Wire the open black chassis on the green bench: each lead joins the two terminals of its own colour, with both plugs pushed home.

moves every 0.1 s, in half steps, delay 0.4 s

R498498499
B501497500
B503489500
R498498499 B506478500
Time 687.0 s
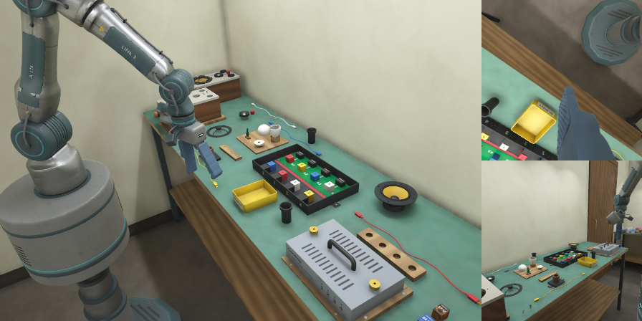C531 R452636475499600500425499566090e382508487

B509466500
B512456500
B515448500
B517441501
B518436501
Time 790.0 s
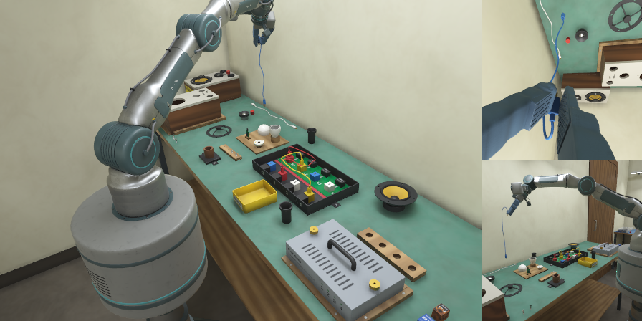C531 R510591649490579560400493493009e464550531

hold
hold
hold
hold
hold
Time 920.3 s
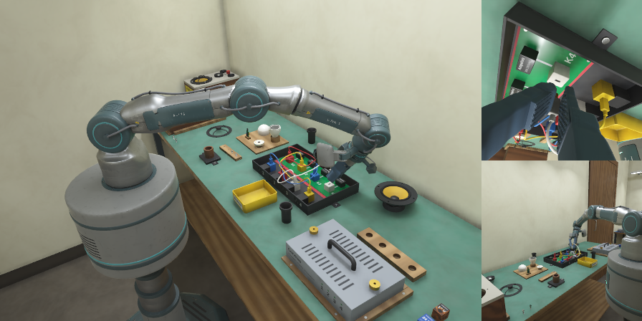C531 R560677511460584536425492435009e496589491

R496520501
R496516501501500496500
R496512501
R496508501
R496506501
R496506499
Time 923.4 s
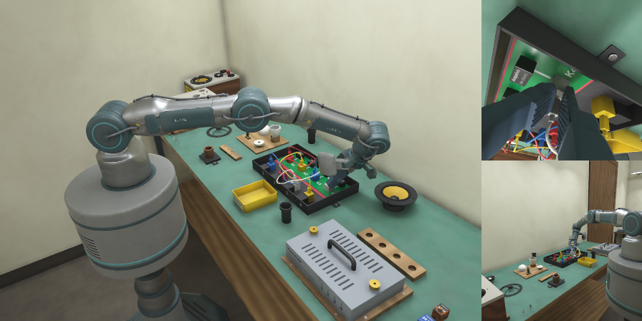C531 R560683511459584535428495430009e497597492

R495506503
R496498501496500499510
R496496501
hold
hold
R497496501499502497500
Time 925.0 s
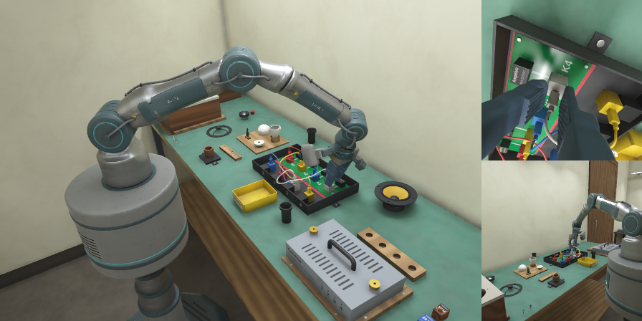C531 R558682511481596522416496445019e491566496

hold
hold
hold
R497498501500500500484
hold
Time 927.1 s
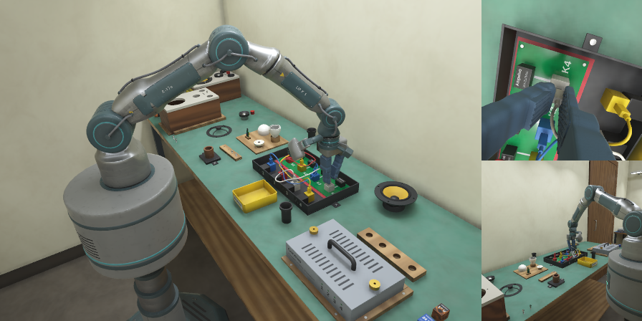C531 R558681513499600501411500454010e486556505

R498540506489502494500
R497542508480502491500
R497540508485500493500
R496540505498500499500
R497540503506500502500
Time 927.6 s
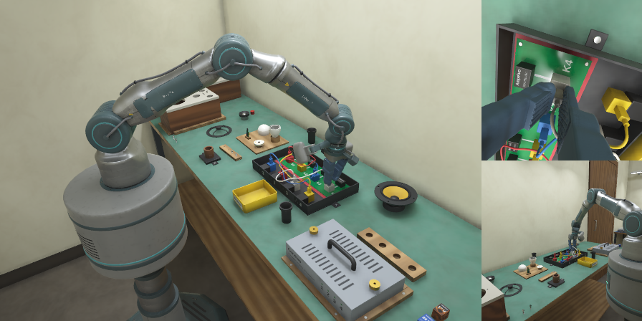C531 R558682513492598517412500453010e489561499

hold
hold
R497542503505500504500
R497544503508500507500
R497544503499500502500
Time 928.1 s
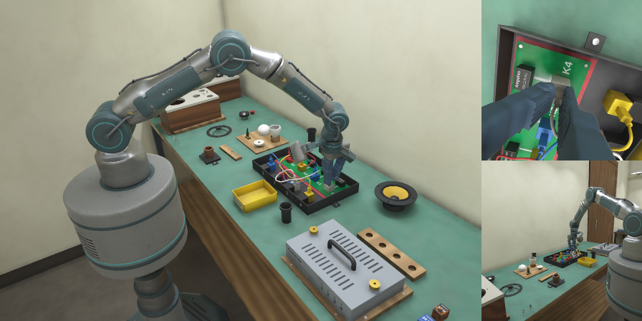C531 R558683513496599509411501454010e488559502

R496542505489500494500
R496532505493500496500
R496520505502498501500
R497508503
R496498501504500501500
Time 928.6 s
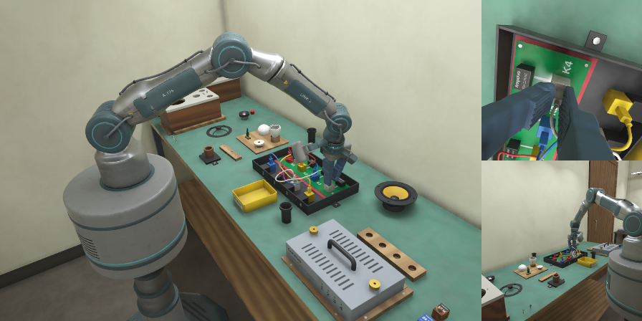C531 R558683513494599511411500454010e488560501

R497496501
R497494501
hold
hold
R497496501501500498511
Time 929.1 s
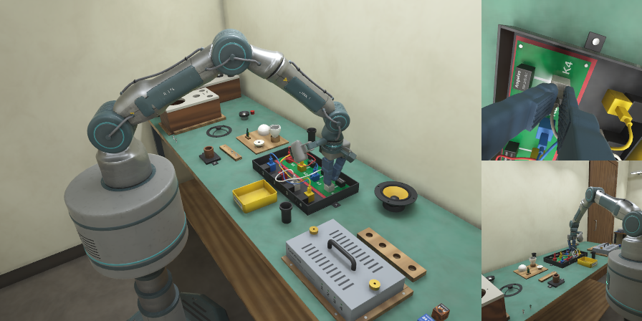C531 R558682513495600508411499454008e487558502

R497494501501500498513
R499480496
R502462486502500501513
R506442475
R508428469500500500503
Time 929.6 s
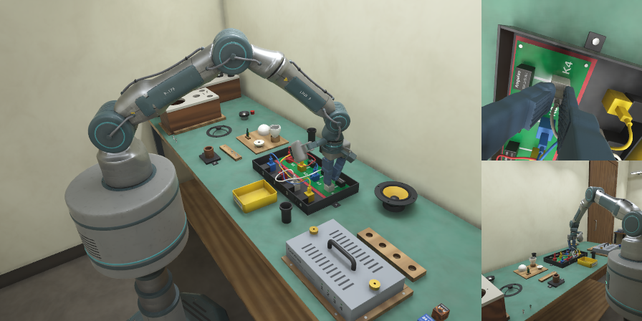C531 R558682513495600509411500454010e487558502

R511414468
R509408467500500500512
R492420455
R470442439500500500517
R447478425
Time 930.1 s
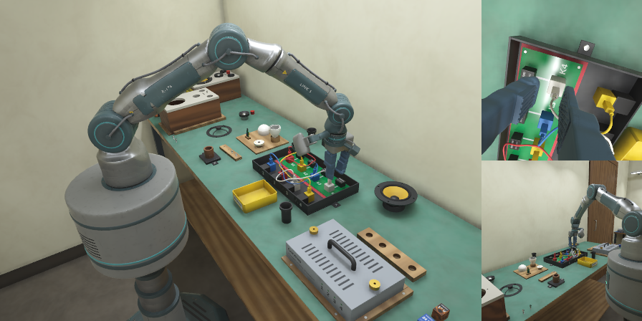C531 R560672509495599509411500454029e485553500

R433508423500500500520
R430524426
R433524429500500500513
R440520438
R449514450497500501504
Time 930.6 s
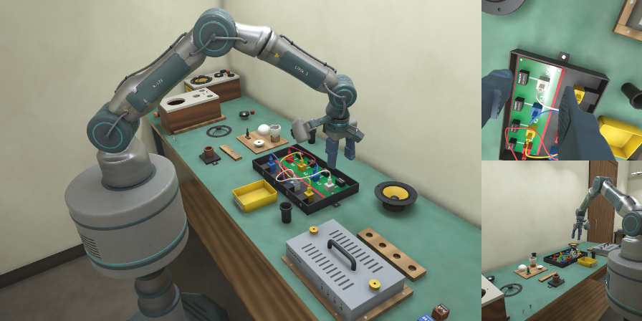C531 R556656495495599509411500454058e477542493

R463510465
R474506477
R485502487500500500500
hold
hold
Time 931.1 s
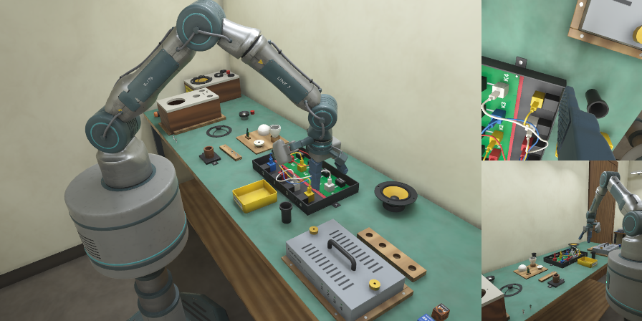C531 R541662478496599510411500454089e472536484

hold
hold
hold
R499498497
hold
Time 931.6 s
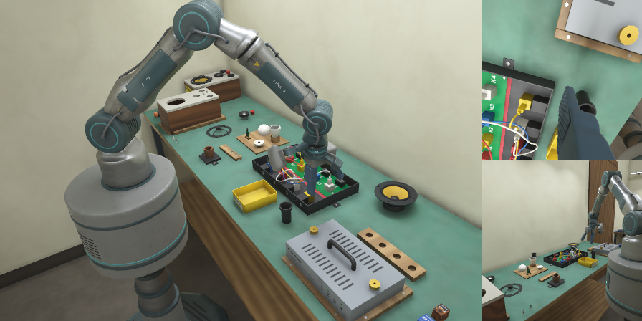C531 R538663475495599509411500454090e471535482

hold
R497496501
hold
R497494503
R493488515
R487478534500500500490
R481472557
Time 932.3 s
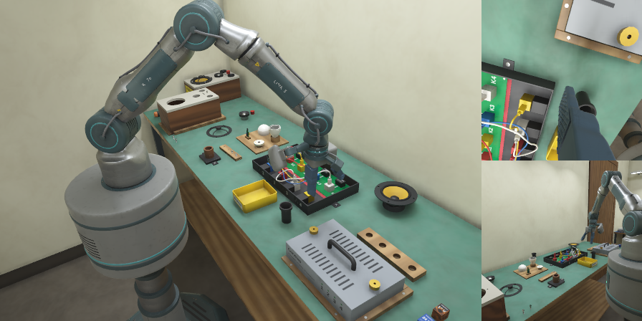C531 R538663475495599509411500454090e471535482

R477470575500500500476
R474474590
R471480602500500500482
R467490605
R469496601502500501496
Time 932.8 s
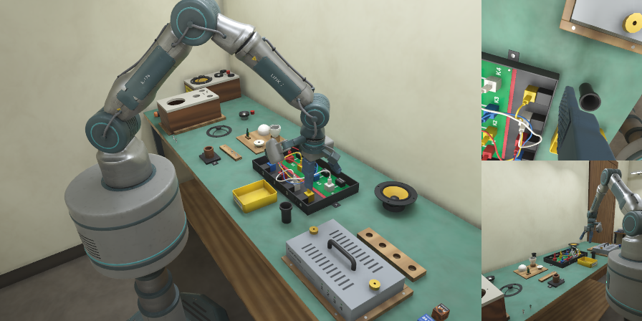C531 R536660481495599509411500454089e468532485

R473504588
R479510571
R485510552
R489508534
R492502516
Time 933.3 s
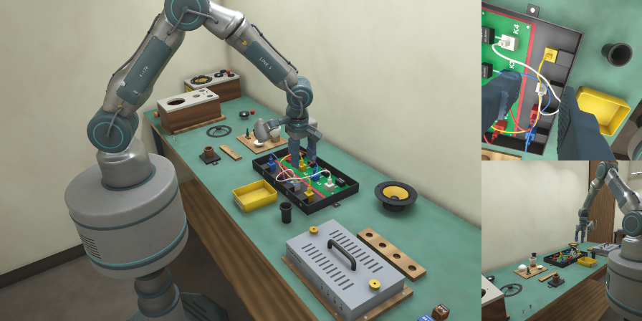C531 R529656506495600508411500454049e463526498

hold
hold
hold
R500514500500500500493
R502532501500500500486
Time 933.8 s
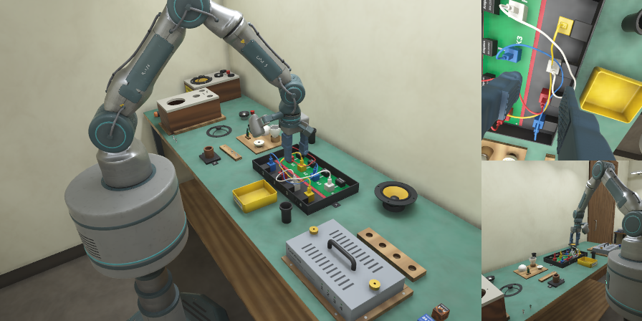C531 R526659519495599509411500454049e463526504

R503548503
R503552503501500498486
R501552503
R500546500501500498497
R500542500500500500500
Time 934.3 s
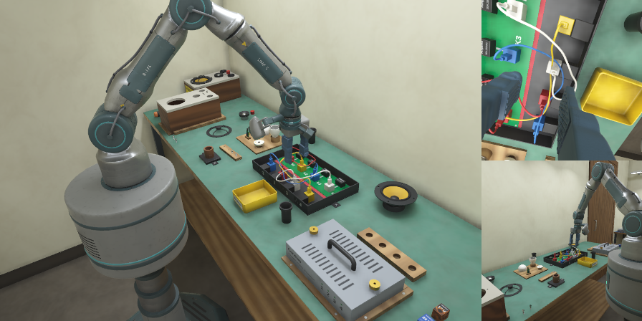C531 R526662519495599509411500454046e465528505

R500538500500500500497
R501532503
R501524503501500498496
R503518503
R501514503
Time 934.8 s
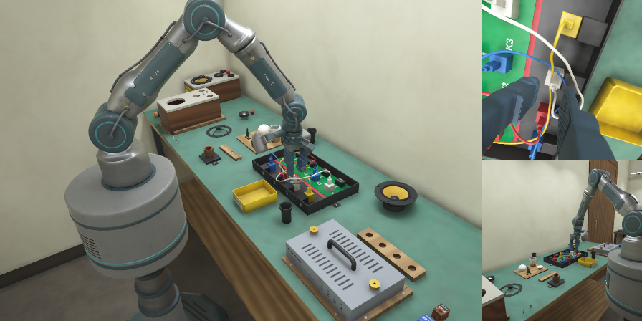C531 R527676519495599509411500454029e472536506

R501506503
hold
hold
R496498499
hold
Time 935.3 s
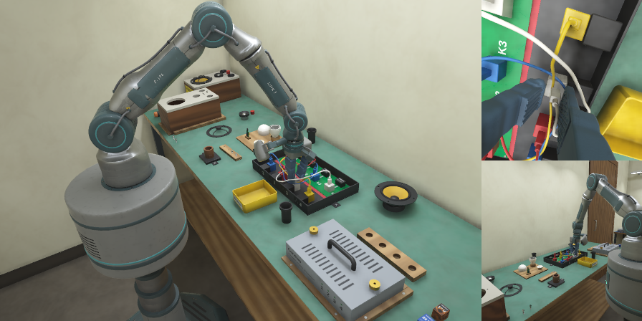C531 R528683520495599510411500454022e476541506

hold
R500496500500500500494
R501496503500500500478
R501498503
hold
hold
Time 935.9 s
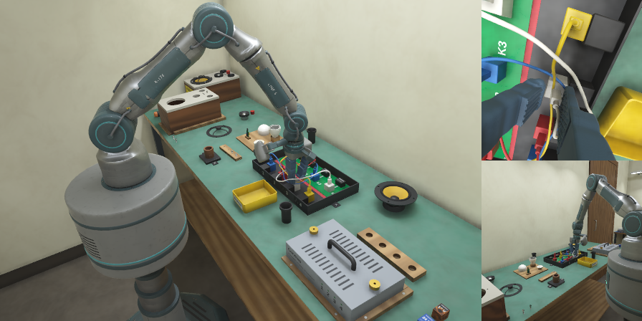C531 R529683520496599510411500454022e476541506

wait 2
R500492500
R500486500
R500480500
R498474499
R496466499
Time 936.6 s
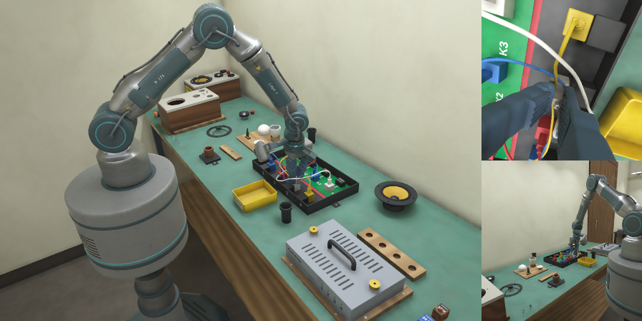C531 R529683520495599509411500454010e476541507

R494462498
R489470496
R487482496
R489482494
R489482494
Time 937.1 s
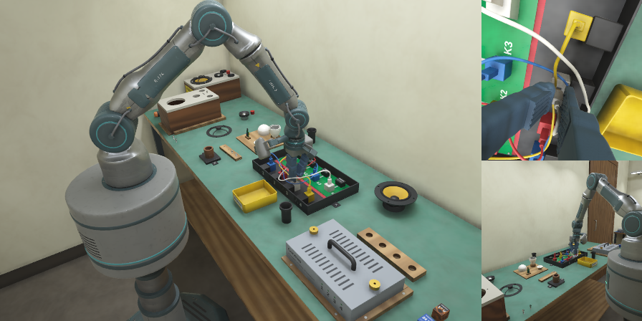C531 R529679520496599510411501454010e475539506

R491486497
hold
hold
hold
R492498497
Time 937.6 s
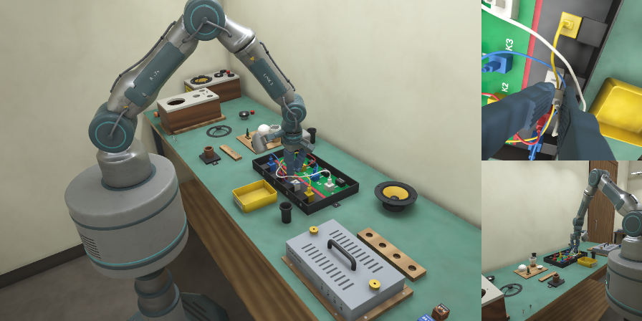C531 R527674519496599510411501454010e471535505

R485498493
R482496492
R484496492
hold
hold
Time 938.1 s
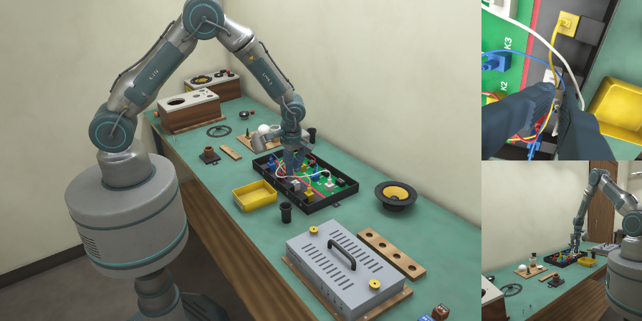C531 R526674519495599510411500454010e471534505

hold
R498508499
R497518501
R499522502
R503518503
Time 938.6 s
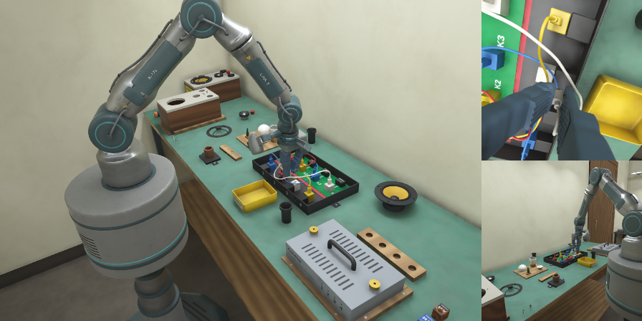C531 R524674517495599510411500454010e470533504

R507512504
R509506505
R511504506
R512500508
R512500508
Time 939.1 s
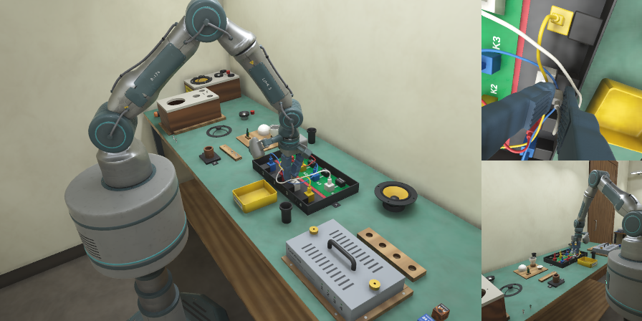C531 R525679518495599510411500454010e472536505

R510498508
R505498504
hold
hold
R498500499
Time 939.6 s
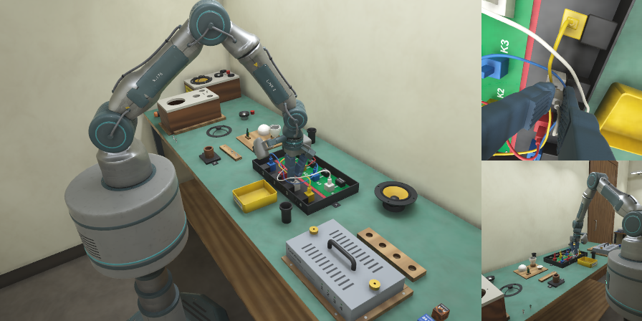C531 R528680520495599509411500454010e474539506

R498504499
R498506499
R498504499
R498504499
R498504499
R498504499
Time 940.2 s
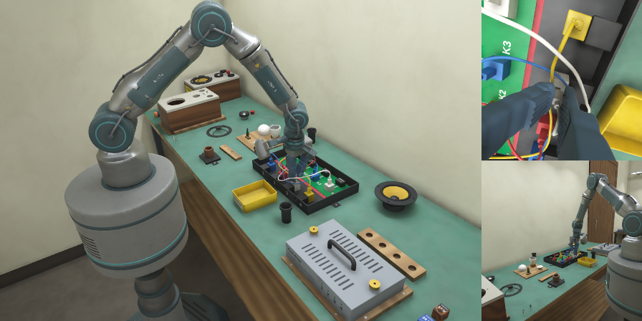C531 R529681520495599510411500454010e475540506

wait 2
R498506499
R498510499
R498514499
R496514499
R496514499
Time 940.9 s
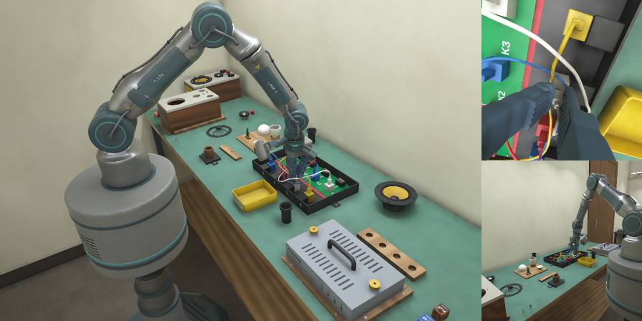C531 R529682520495599510411500454010e476540506

hold
hold
hold
R496504499
R498498499497500501510
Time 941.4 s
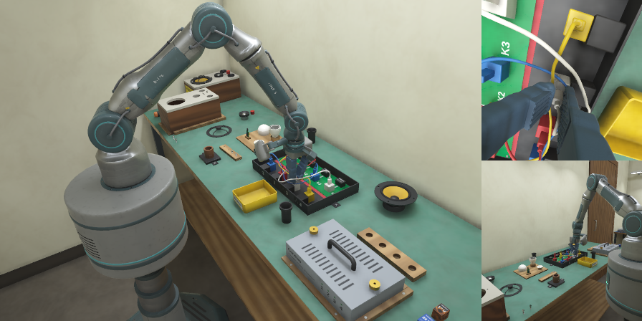C531 R529682520496599510411501454010e476541506

R496496499497500501506
hold
hold
hold
R497494501
R497492501
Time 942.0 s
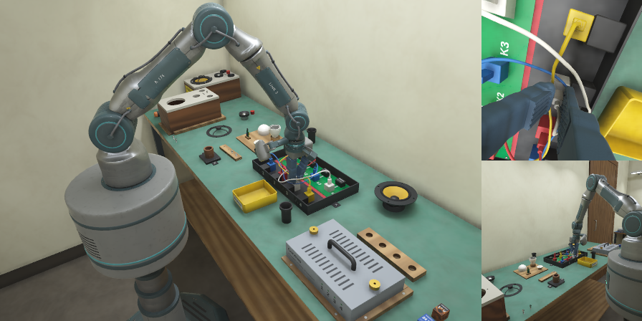C531 R529683520495599509411500454011e476541507

R498492499
R498494499
hold
R497496501501500498484
hold
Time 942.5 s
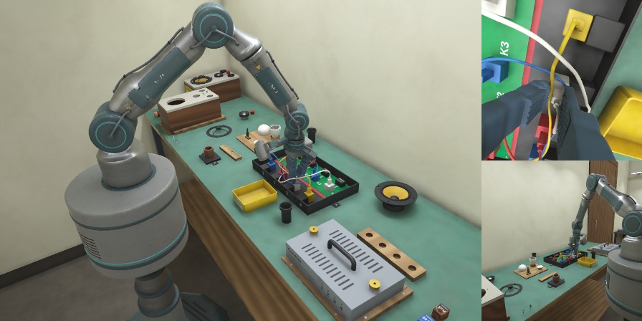C531 R529682520495599509411500454016e476541507

hold
R498498499
hold
R498506499
R498514499
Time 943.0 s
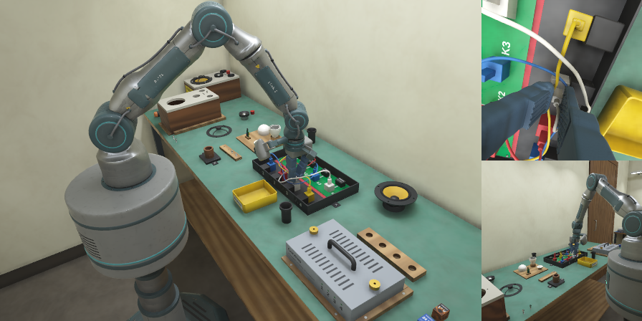C531 R529682520496599509411500454011e476540507

R497520501494500498500
R497524501489500496500
R497526503487500496500
R497526503491500495500
R496528501504500501500
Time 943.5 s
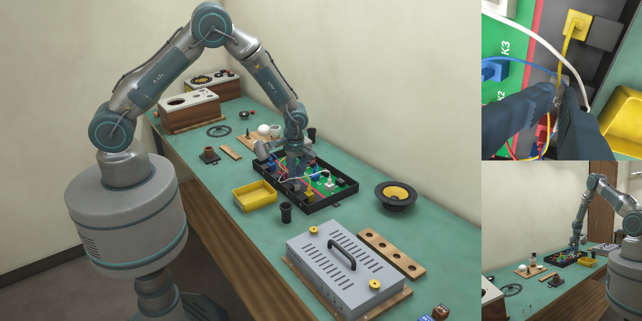C531 R529682520496599509411501454010e476540507

R496530499516500509500
R494530498523500514500
R494532498522500511500
R494534498511500506500
R494538500498500499500
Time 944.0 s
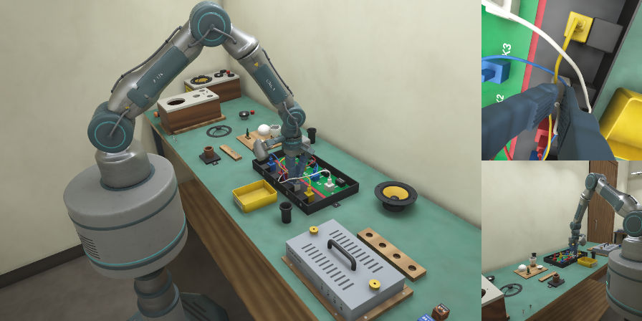C531 R529682520499600503411501454007e476541509

R493542502487500494500
R493546502484500492500
R495546503491500497500
R495544503501500503500
hold
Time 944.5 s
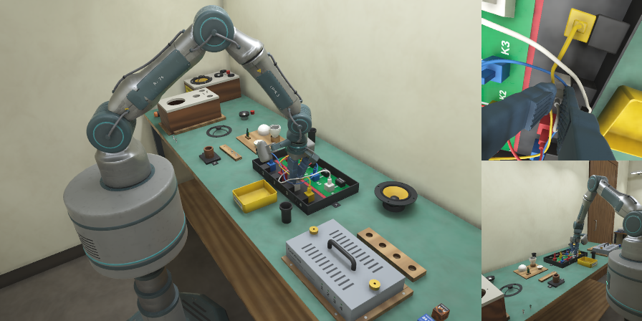C531 R530682520493599515411500454009e478543505

hold
hold
R494546500506500506500
R494546500508500507500
R494546500501500503500
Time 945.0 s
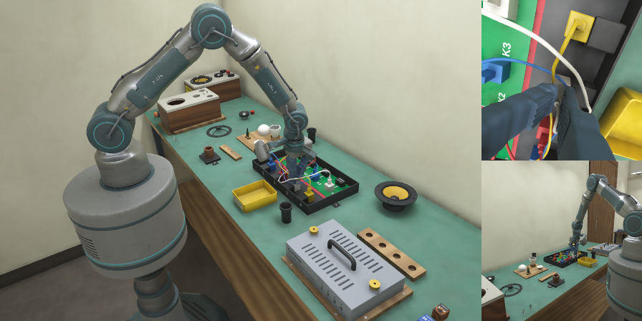C531 R530682520497600509411501454007e477542507

R493544502491500497500
R493534502
R494522500501500503500
R494510500
R494500498
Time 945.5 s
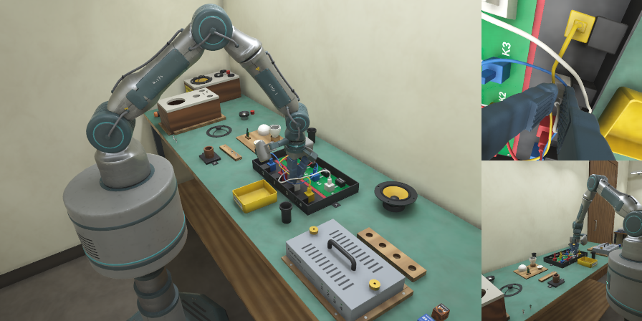C531 R530682520495599511411501454007e477542506

R494496498
hold
hold
R496498501
hold
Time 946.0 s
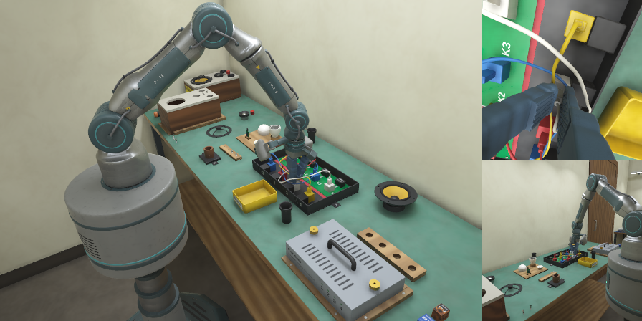C531 R530682520495600509411500454007e476541507

hold
R494498498502500501515
R492498497
R491498497
hold
hold
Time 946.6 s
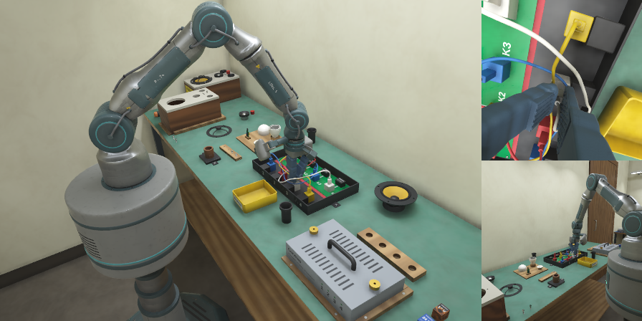C531 R529682520496600509411500454007e476540507

hold
hold
hold
hold
R497480501
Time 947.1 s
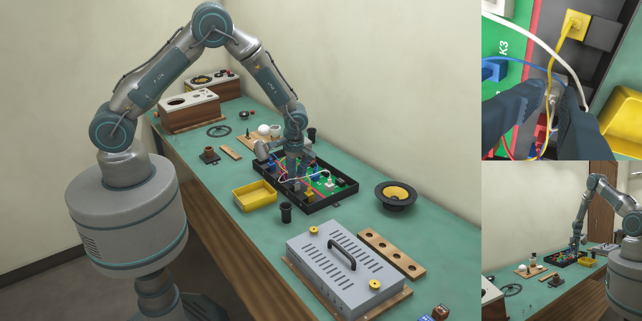C531 R529682520495599509411500454022e476540506

R497462501
R498448499
R496444499500500500503
R499436496
R503430492500500500504
R505426485
R508430475500500500503
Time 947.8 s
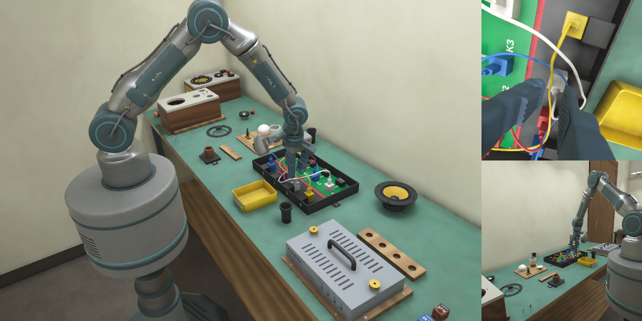C531 R529676520495599510411500454022e473536506

R514452456
R522478440
R523498438
R520506446498500499503
R513504460498500499500
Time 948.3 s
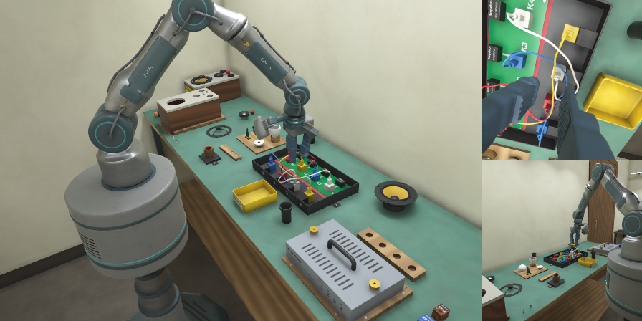C531 R530659517496599510411501454029e465528503

R508502471
R503500484
hold
hold
hold
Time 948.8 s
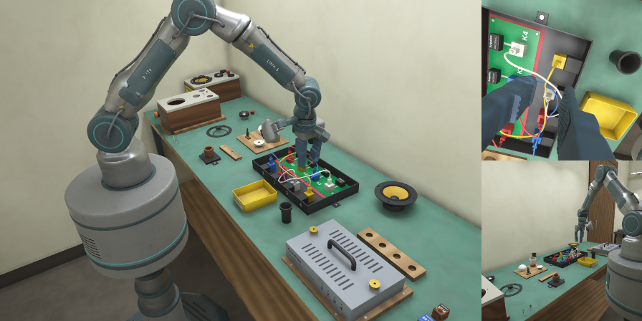C531 R536657503495599509411500454032e467530497

R497514501
R497532501500500500497
R499550502
R499558502500500500495
R499558502
